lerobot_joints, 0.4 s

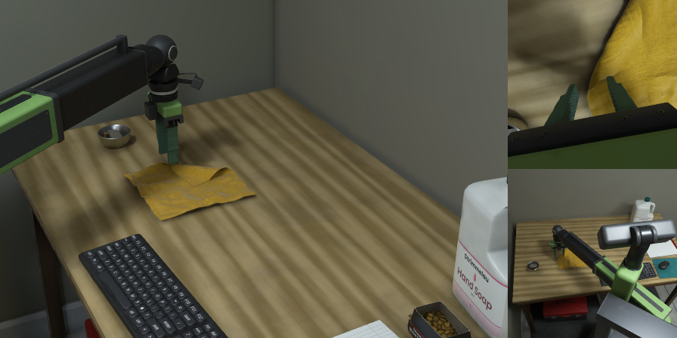R joints -73 261 0 -90 34, 262 747 45, 1 0 -100, 64 -77 0, 50. Torso joints 476. Camera 886 -944 948, -21 86 -47, 97 23 -1
{"j1.pos": -73.4, "j2.pos": 260.6, "j3.pos": 0.3, "j4.pos": -90.1, "j5.pos": 33.8, "grip.pos": 45, "t1.pos": 476.4}

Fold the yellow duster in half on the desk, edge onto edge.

{"j1.pos": -73.5, "j2.pos": 262.1, "j3.pos": 0.4, "j4.pos": -90.1, "j5.pos": 33.9, "grip.pos": 45, "t1.pos": 476.4}
